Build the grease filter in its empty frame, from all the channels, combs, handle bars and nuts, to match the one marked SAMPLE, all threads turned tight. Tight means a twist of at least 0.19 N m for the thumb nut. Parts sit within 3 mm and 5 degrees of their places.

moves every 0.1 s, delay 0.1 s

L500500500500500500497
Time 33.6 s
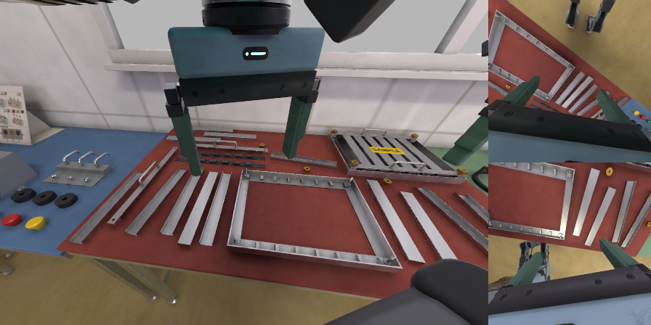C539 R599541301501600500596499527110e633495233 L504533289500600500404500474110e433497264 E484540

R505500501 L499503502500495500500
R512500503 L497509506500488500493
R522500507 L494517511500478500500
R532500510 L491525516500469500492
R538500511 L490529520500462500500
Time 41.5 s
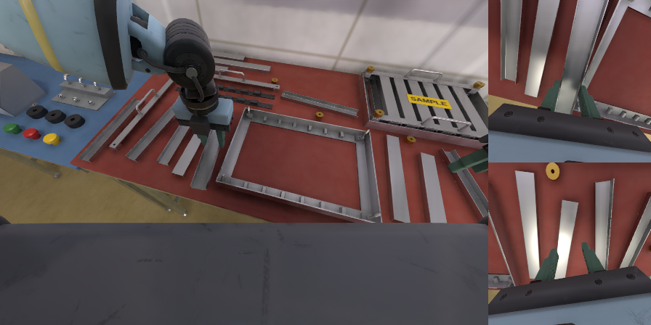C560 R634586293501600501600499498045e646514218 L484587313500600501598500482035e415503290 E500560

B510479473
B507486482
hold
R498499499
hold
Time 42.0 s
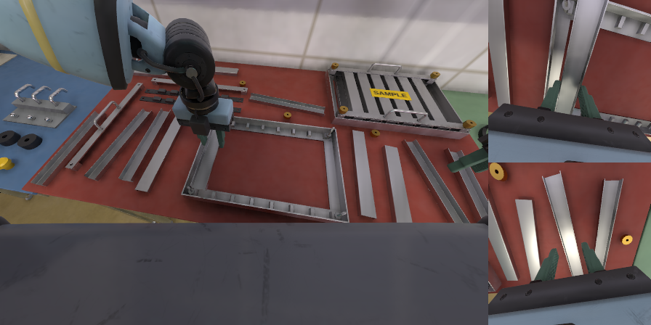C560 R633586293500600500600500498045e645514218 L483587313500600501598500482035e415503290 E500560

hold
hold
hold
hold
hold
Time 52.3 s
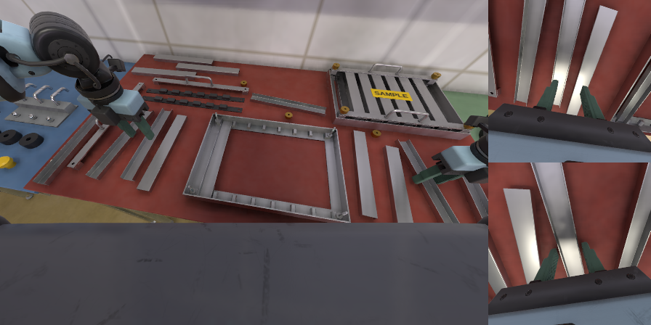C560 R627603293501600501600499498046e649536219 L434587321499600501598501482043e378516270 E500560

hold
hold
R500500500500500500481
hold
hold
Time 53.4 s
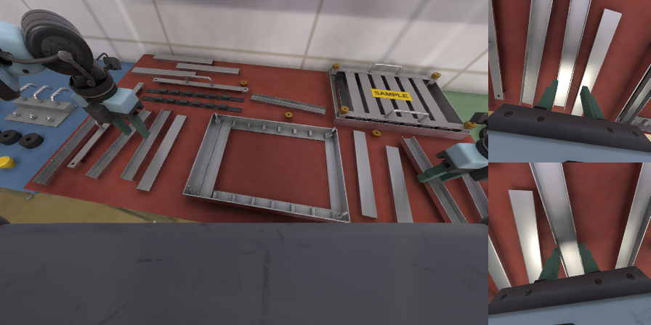C560 R627598293501600501600499497036e649535219 L429586323499600501598501479043e376517268 E500560

R463478505500502500500 L460498514500506500500e488513488
R452491507499503500500 L465499512500505500500
R449497507499503500500 L475498509500503500500
R449500507500503501500e493517538 L486499505500502501500
R449500507500503501500e489516542
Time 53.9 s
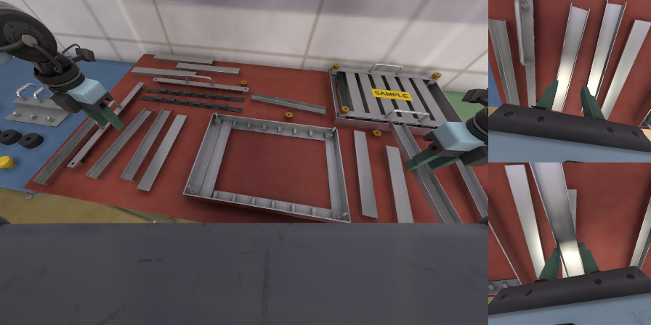C560 R607587295502600500600498493036e648541231 L411585329500600500595500470043e371522263 E500560

R448500507500503500500e486516545
R448500506500503500500
R448500506500503501500
R448500507499503501500
R450502507e471509544
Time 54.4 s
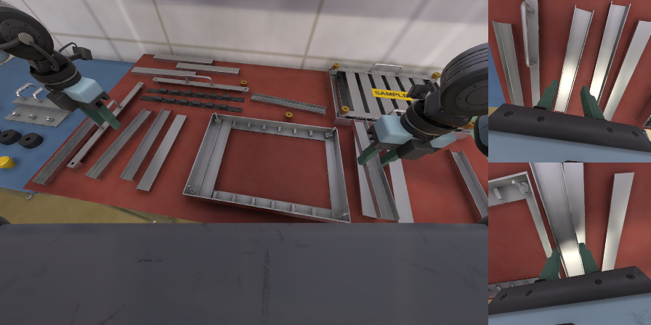C560 R579587299502600501599499487036e640550255 L410585329499600500595501469043e371522263 E500560

R453506506500502500500e471503539
R465511504e478504526
R482515502500501501500e489507511
R494513501500501501500
R499507500
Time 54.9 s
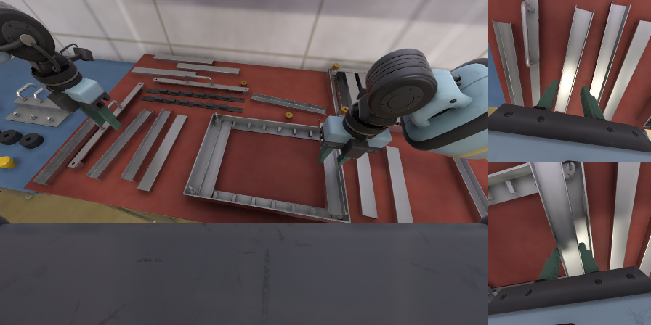C560 R559592302502600501599499484036e627554272 L410585329499600500595501470043e371522263 E500560

hold
hold
hold
hold
R500500501502500500500 L500504500
R500501501503500499500 L499508500
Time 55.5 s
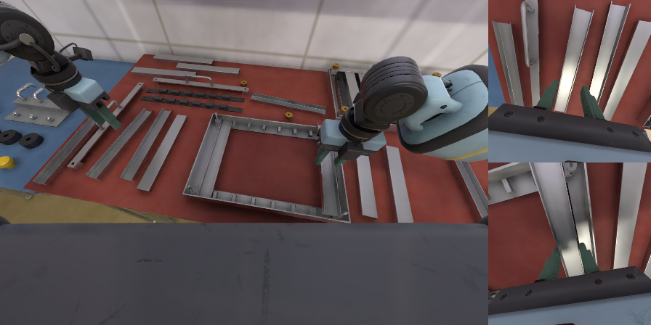C560 R558594303501600501599499483036e627555272 L410585329499600500595501470043e371522263 E500560

R500503501504500499500 L499509500
R499505500 L499509501
R499504497502500500500 L499510501
R499502495 L499511500
R500502496500500500500 L500513500
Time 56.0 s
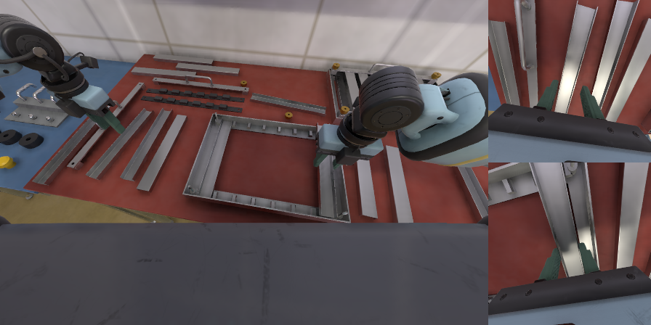C560 R558596302502600506599499483036e628556271 L409591330499600500595501470043e371523263 E500560

R500503498498500500500 L500515500
R500504499497500500500 L499516500
R500506499 L499515500
R500508500498500501500 L500513500
R500509500 L500510500
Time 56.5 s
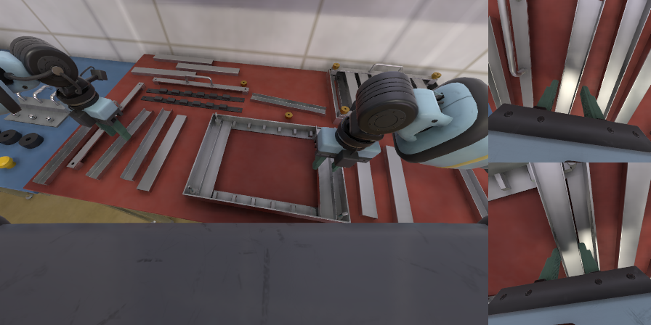C560 R558598301502600504599499483036e628557271 L409599330499600500595501470043e371526264 E500560

R500508501 L500508500
R500506501 L500507500
R500505500 L500506500
R500503500 L500505500
R500501500 L500503500
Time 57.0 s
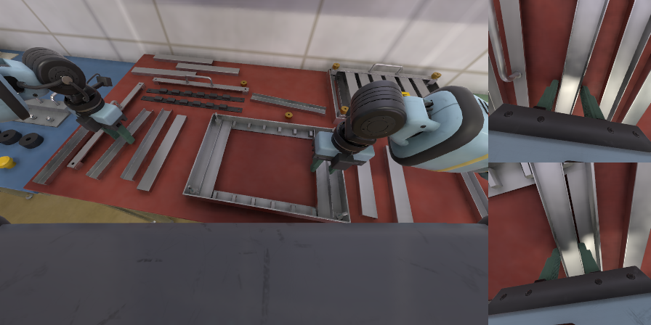C560 R558602302501600502599499483036e628559270 L409603330499600500595501470043e371528265 E500560

R500500500
hold
R500500500500500500510 L500500500500500500483
R500500500500500500504 Le501495500
hold
hold
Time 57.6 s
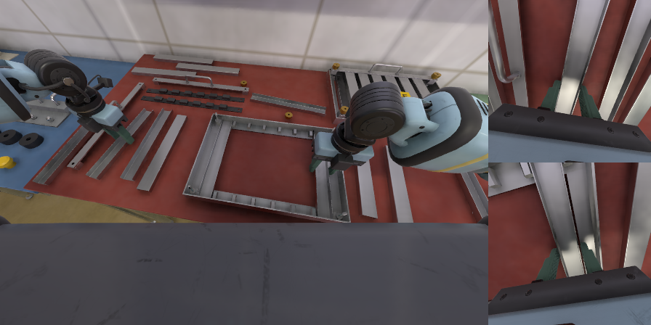C560 R558603302501600502599499483039e628559270 L409603330499600500595501470035e371528265 E500560

R500496500 L500496500
R500486500 L500487500
R499475504500498500500 L503475500
R498467509500494500500 L508464499
R496470517500489500500e491480515 L519465497500499500500
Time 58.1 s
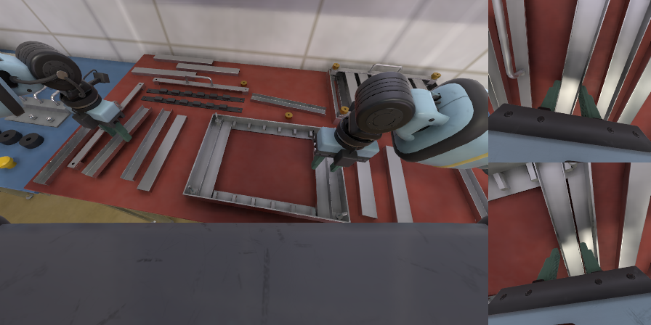C560 R558597302501600502599499484040e627557272 L409598330499600501595501470035e371526264 E500560

R495482524500485500500e490480515 L534476494500498500500
R494492528500483500500e487487515 L545489492500498500500
R494497530500483500500e486494514 L550496492500498500500
R494499530500482500503 L550500491
R494499529500482500500 L550500491500498499500e523490522
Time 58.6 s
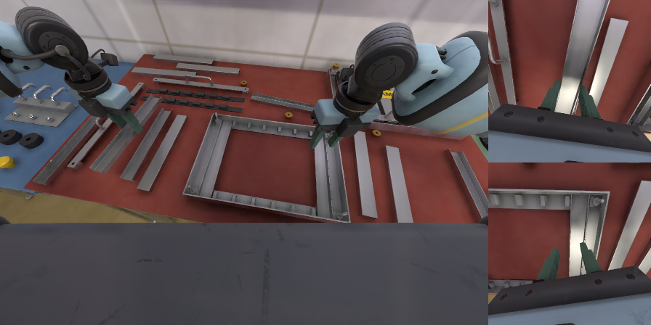C560 R555588317501600502599499514040e620549281 L431587326499600501596501473035e379519272 E500560

R494499528501482500500 L550500491500498499500
R494499529501483500500 L550499491500498500500
R494499529501483499500 L550500491500498500500
R494499529500482499500 L550500491500498499500
R494499529500482500500 L549500491500498499500e534494521
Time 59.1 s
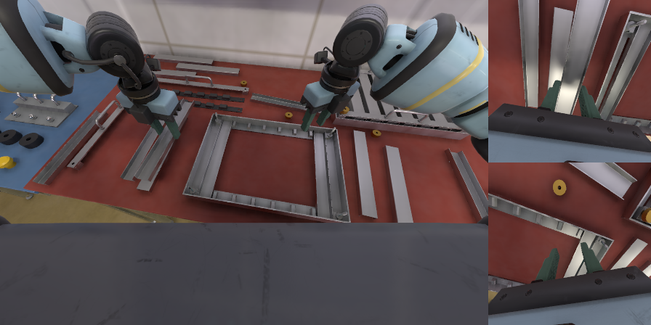C560 R552587331501600501590498543043e613548286 L455587321499600501597501476035e391515282 E500560

R494499529501482500500 L549500491500498500500e537493520
R494499529501482500500 L550499491500498500500e541493519
R494499529501483500500 L550500491500498499500e541496517
R494499529501483500500 L547502492500498499500e541499515
R494499529501482500500 L544507492500498500500e539502513
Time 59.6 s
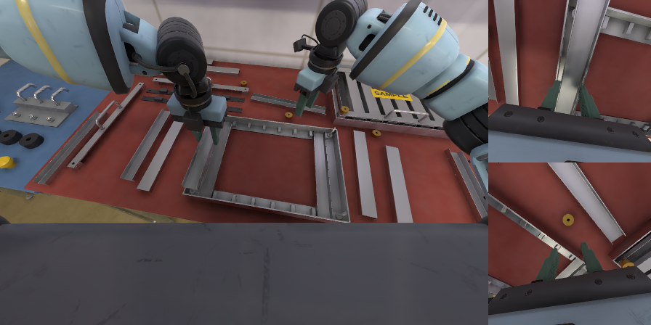C560 R548586346501600501571498570043e602546293 L482588316499600501598501480035e411512293 E500560

R494499529501482500503 L533511495e531505510
R494499529501482500500 L517514497e516507506
R493499529501483499500 L505512499500500499500e506506503
R493499527501484499500 L501506500
R495499523501486500500
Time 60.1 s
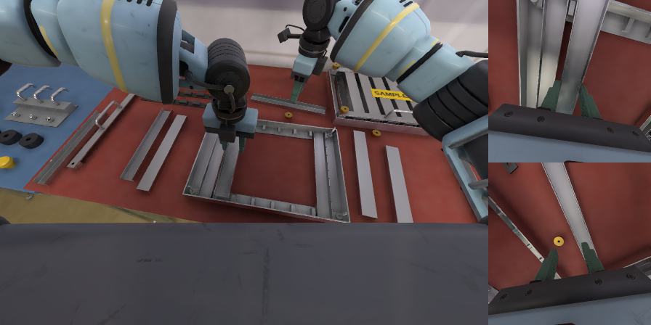C560 R545586362501600501544499590046e588543298 L497593313500600501598501482035e425515297 E500560

R497499517501490500500
R498500510501494500500
L499500500
hold
hold
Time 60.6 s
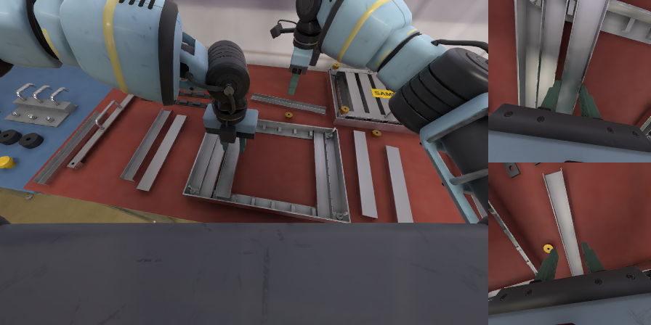C560 R543585370501600501529498596046e578540301 L497594314500600501598500482035e425515297 E500560

hold
hold
R500503500 L500500500501500500500
R500507500 L500501501502500500500
R500509499499500499500 L500502501503500499500
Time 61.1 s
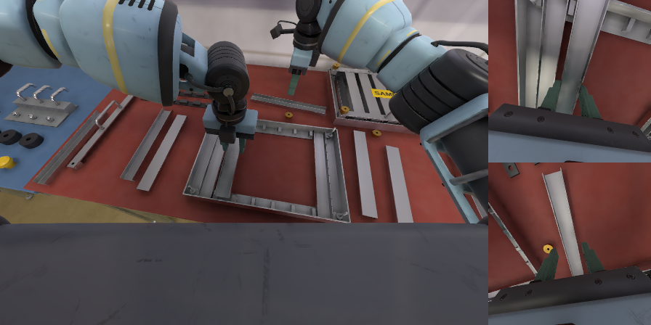C560 R543586370501600502529498596046e579541300 L497594314500600502598500482035e425515297 E500560

R500509499 L500504499503500499500
R500510499 L500503497
R500511500 L500502495
R500513500 L500502496
R500514500 L499503498499500500500
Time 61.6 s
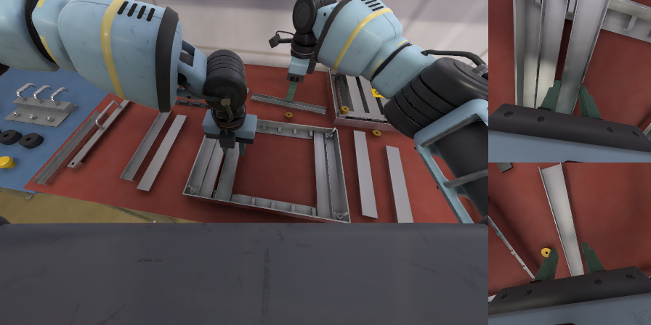C560 R543592369502600501529499596046e578543300 L497596313501600505598500482035e424515297 E500560

R500515499 L499504499498500501500
R500515499 L500506499497500501500
R500512499 L500508500
R501510500 L500509500499500500500
R500507500 L500508500
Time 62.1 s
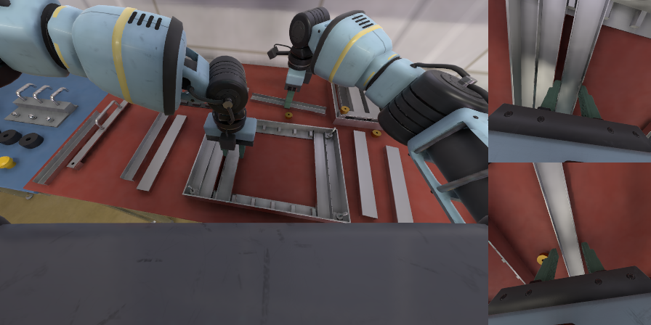C560 R543599369502600501529499596046e578548300 L496599313500600501598500482035e425517298 E500560

R500506500 L500507500
R500506500 L500505500
R500506500 L500503500
L500502500
hold
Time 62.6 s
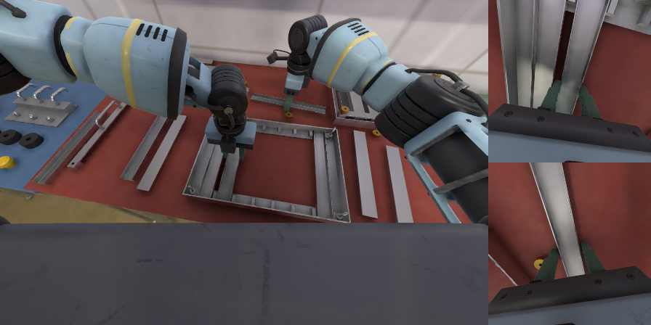C560 R544602369502600501529499596046e578549300 L496602313500600501598500482035e425519298 E500560

hold
R500500500500500500481 L500500501500500500510
L500500501500500500505
hold
hold
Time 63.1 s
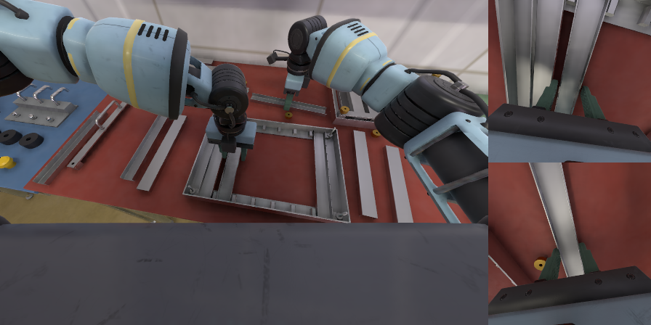C560 R543602369502600501529499596035e578549300 L496602313500600500598500482045e425520299 E500560

hold
hold
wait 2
R500499500 L500499500
R500491500e501492501 L500491499
R500479500 L499480500
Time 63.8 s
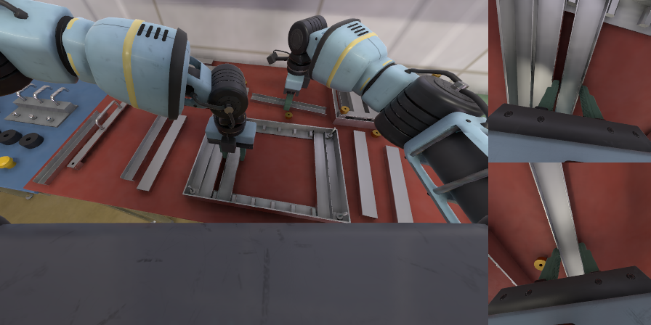C560 R544602369502600501529499596035e578549300 L496602313500600501598500482040e425519299 E500560

R500464500 L491469501
R500456497500502500500 L480465501
R500457489500507500500 L465474503
R500468480499513500500 L453489504e457493483
R500482474499517501500 L448497505e456498481
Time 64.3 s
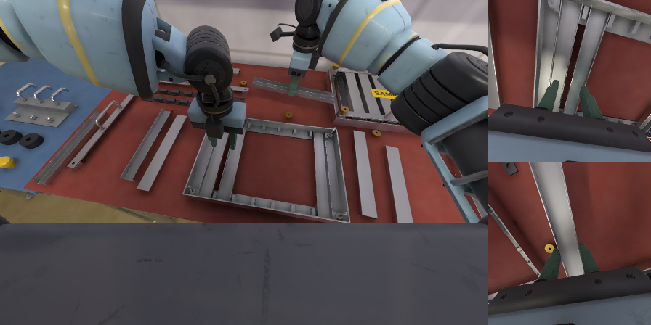C560 R544585367502600501534498594035e581541300 L488588314500600501598500482040e415513294 E500560

R501492472499518501500e527501493 L447498505e456502479
R502498471499518500500e526503492 L447499505e457505477
R501499471500518500500 L447499505500500500503e461504475
R500501471499518500500 L446499505e462507473
R501500472499518500500 L446499505e465507472
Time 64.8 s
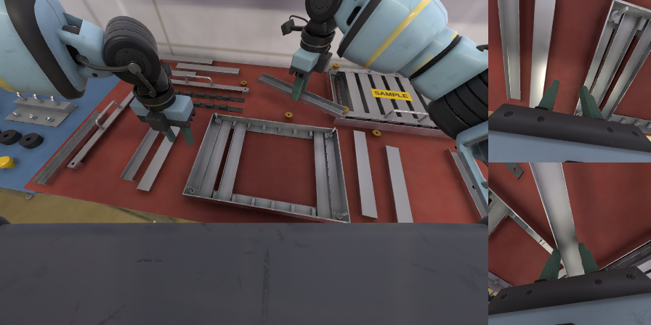C560 R544580353502600502562497578035e595541296 L459587317500600501598500482040e392513282 E500560

R501501472499518500500 L447499506500500501500e468509472
R501500472500518501500e518501491 L447499506e471511471
R501501471499518501500e518500491 L447499505e474510472
R501500471499518500500e516499492 L447498505e477509473
R501501471499518500500e515497492 L447499506e480510474
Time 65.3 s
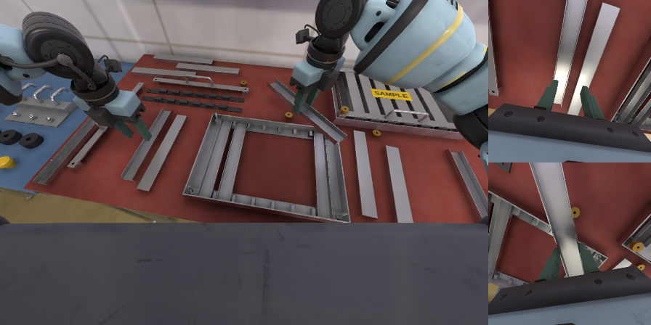C560 R545580338501600502585498553035e605543292 L430586320500600501598500482043e374519267 E500560

R501500472500518500500e515492492 L447499506e483510476
R501499472500518500500e514494492 L447499506e485510478
R501499472499518500500e512498492 L446499505e488510479
R501500472499518501500 L446499505e491507484
R501501472500518500500 L447499506
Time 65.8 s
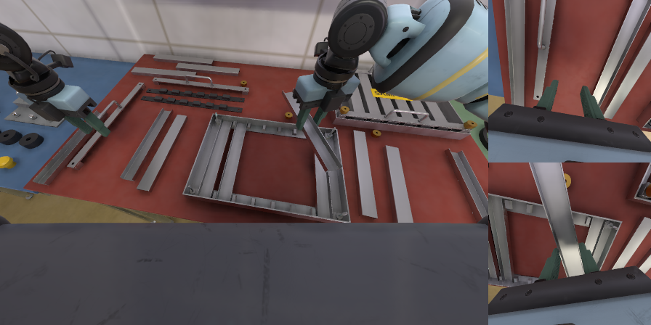C560 R545580322502600502598498521035e612541287 L401586323500600501598500482043e365524254 E500560

R501501472500518500500 L449499506500501501500
R501504473499518500500 L452499505
R501516477499515500500 L463499504
R501527482500512500500 L475499502
R501529490 L488500501
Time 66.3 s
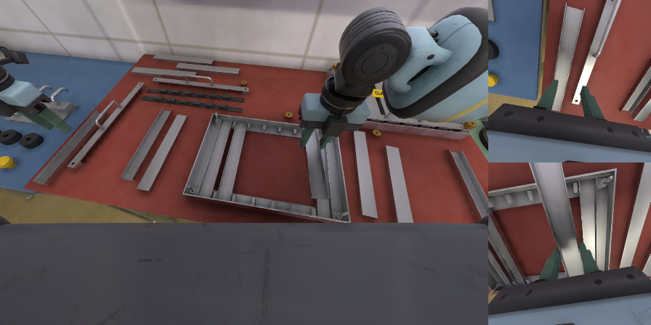C560 R546584308502600502599498489035e617543284 L375585326500600500598500481043e363527249 E500560

R500522496500502500500 L496500501
R500511500
R500503500
hold
hold
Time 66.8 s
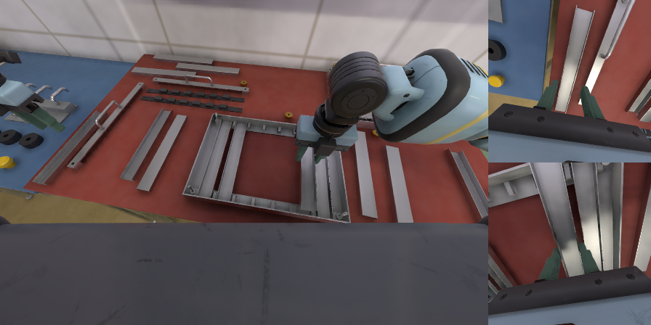C560 R546593305502600502599499483035e619548282 L372585326499600500598501481043e363528249 E500560

hold
R500500500 L500504500
R499501499501500500500 L500507500
R499503499502500500500 L500509500
R500504499503500499500 L500509501
R500504497 L500510501
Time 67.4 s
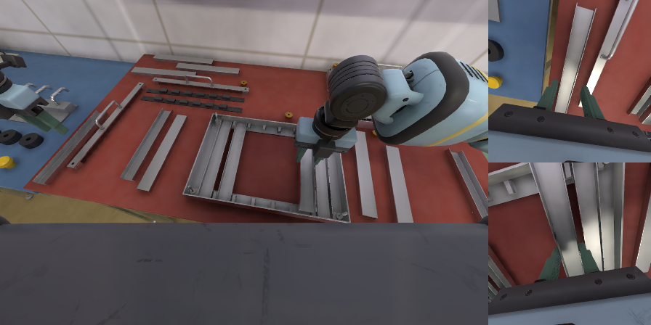C560 R546594305502600504599499483035e619548282 L372588326499600500598501481043e363528249 E500560

R499503495 L500511501
R499502496 L500513500
R500502498499500501500 L500515500
R500504499498500501500 L499516500
R500506500497500500500 L499516501
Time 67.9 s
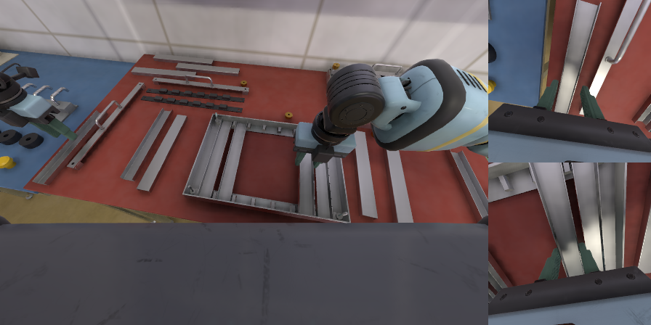C560 R546596304502600504599499483035e619549281 L372595327499600500598501481043e363530250 E500560

R499508500 L500513500
R500509500499500500500e500501500 L500510500
R500508500 L500508500
R500506501 L500507500
R500504501 L500506500
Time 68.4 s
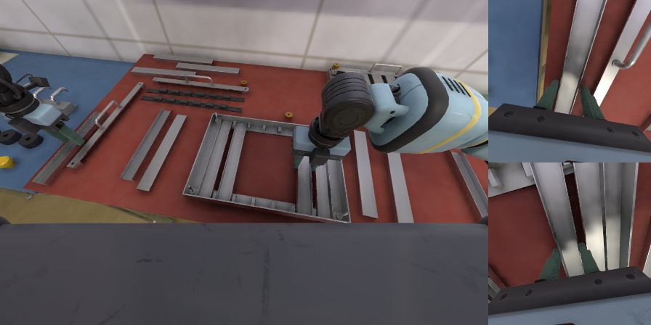C560 R546600304502600501599498483035e619551281 L372601327499600500598501481043e363532251 E500560

R500504500 L499506500
hold
L500501500
R500500500500500500510 L500500500500499500484
R500500500500500500505
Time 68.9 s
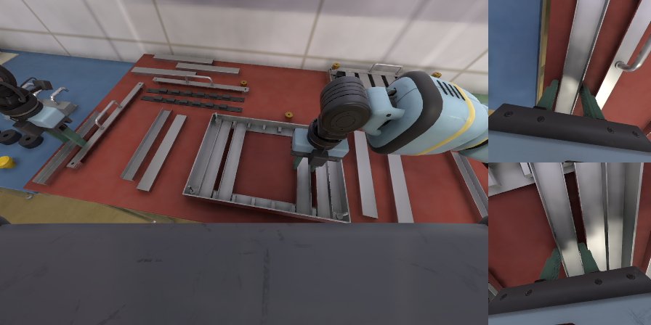C560 R546602304502600501599498483035e619551281 L372603327499600500598501481043e363532251 E500560

L500500500500500500500
hold
R500498500 L500498500
R500490500 L500490500
R502480500 L501478500
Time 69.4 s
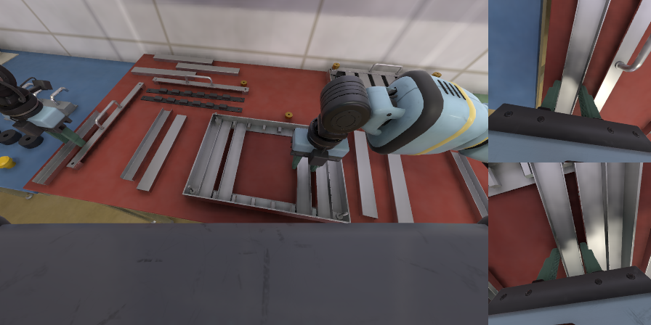C560 R546601304502600501599498483040e619551281 L372602327499600500598501482035e363532251 E500560

R509470502500499500500 L508466498
R519466506500498500500 L518460496500499500500
R534476510500496500500 L534470494500497500500
R546490513499495500500 L547485491500495500500e502491502
R552497514500495500500 L554495490500495500500
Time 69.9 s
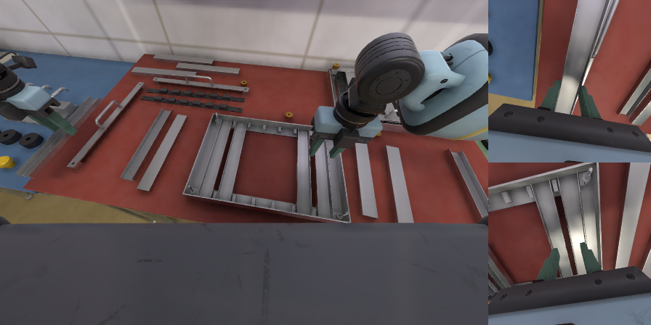C560 R557588307502600501599498487040e624545278 L382587325499600501599501485035e363529249 E500560

R552498514500495500503 L555499489499495499500
R552499514500495500500e522494470 L555501488499495499500
R551499514500496500500 L555500489500496499500
R552498514501496500500 L555499490500496499500
R552499514501495500500 L555500489500495500500
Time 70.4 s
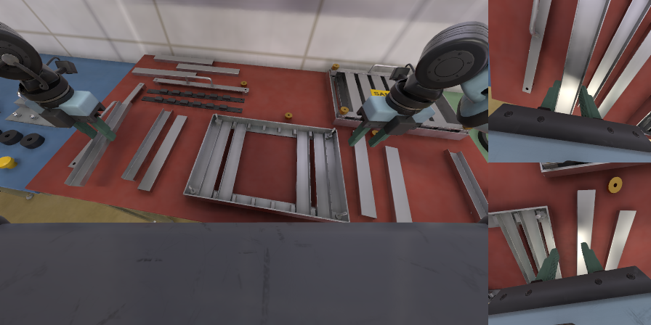C560 R584588314501600500600499496043e637543261 L412587319499600501600501494035e366526255 E500560

R552499515500495499500 L555500489500495500500e518489526
R552499515500495499500 L554500489500495499500e521487527
R552498514501495500500 L554500489500495499500e525487529
R551497514501495500500 L554499489500495499500e528488530
R550499514500495499500 L555500489499496500500e531488531
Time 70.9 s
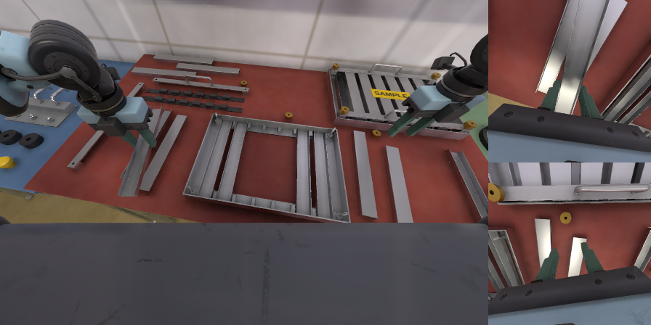C560 R613586322500600500600500505043e642542251 L441587313499600501600501503035e376520269 E500560

R546499513500495499500 L554500490500496500500e535490531
R536500510 L554500490500495500500e538492530
R524499506501498499500 L554499489500495499500e540491527
R511499503 L553500490500495499500e543492525
L549500491500496500500e542495522
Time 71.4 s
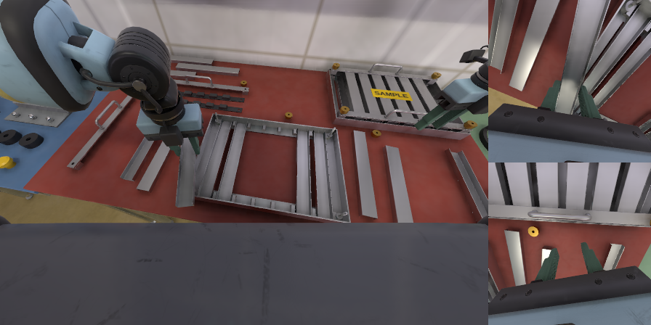C560 R632585327501600500599499512043e643541251 L471587306499600501599501512035e396514285 E500560

R500500501 L538500493500497500500e533495515
R500500500500500500500 L525499495500498499500
R499500500 L512499498
L504500499
hold
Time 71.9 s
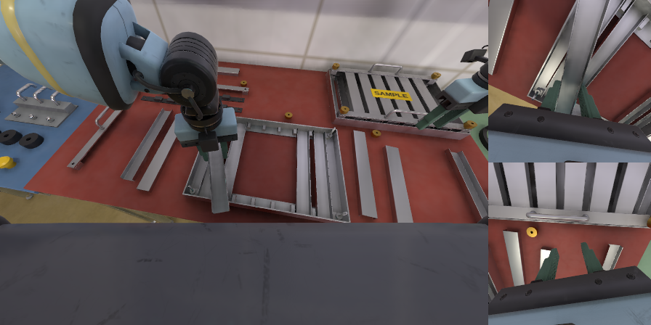C560 R632585327501600500599499512043e643541251 L486587304500600501599500516035e412512293 E500560

hold
B500500499
B501502491
B503507475
B505512458
B507516445
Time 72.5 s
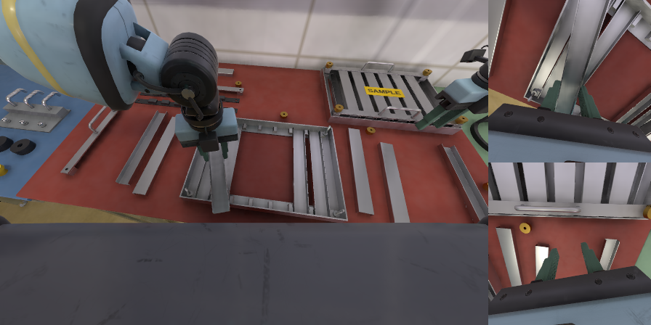C560 R632586327501600500599499512043e642541253 L486587304500600501599500516035e411512291 E500560

L499499500 B509518437
B509518434
B508517437
B507515445
B506512458
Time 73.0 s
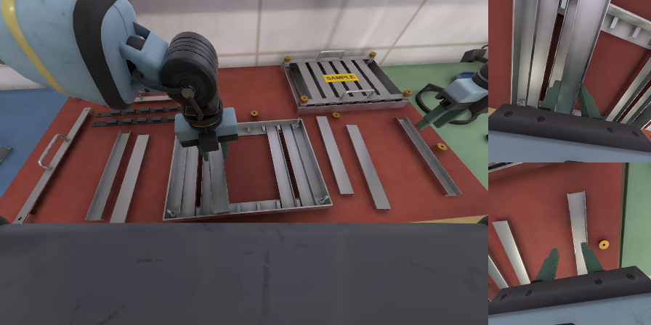C560 R632585327501600500599499512043e642541253 L486587303500600501599500516035e411512290 E500560

B503507476
hold
hold
R502500500 L501506499 B500500500
L500513500
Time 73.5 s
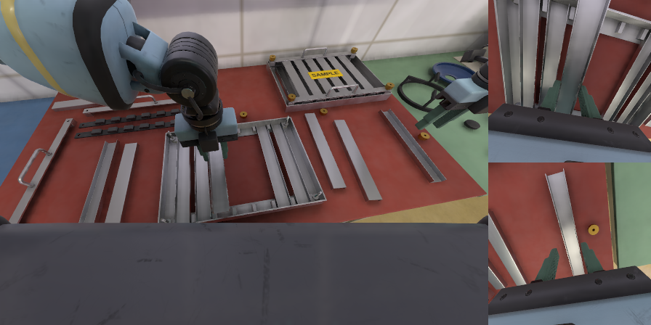C560 R632586327501600501599499512043e642541251 L486587304500600501599500516035e412512293 E500560

R500500502 L500516501
L501514501
L501508500
hold
L500500500
